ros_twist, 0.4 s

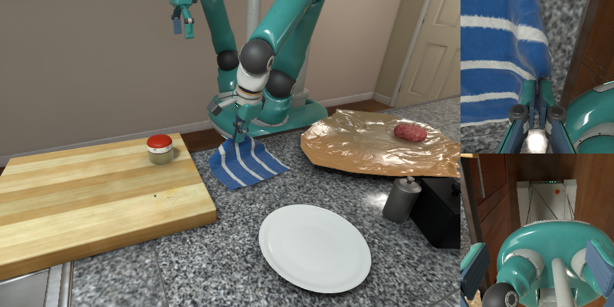R 364 72 290, 0 0 -100, 0 -100 0, 96. L 331 375 70, 1 -28 -96, 3 -96 28, 2. Camera 664 942 420, -40 -75 -53, -88 47 1

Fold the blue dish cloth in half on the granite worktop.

right_twist: {linear: {x: 0.000, y: 0.000, z: 0.000}, angular: {x: 0.00, y: 0.00, z: 0.00}}
right_gripper: {position: 0.096}
left_twist: {linear: {x: -0.005, y: 0.151, z: 0.018}, angular: {x: -0.68, y: -0.03, z: 0.01}}
left_gripper: {position: 0.000}
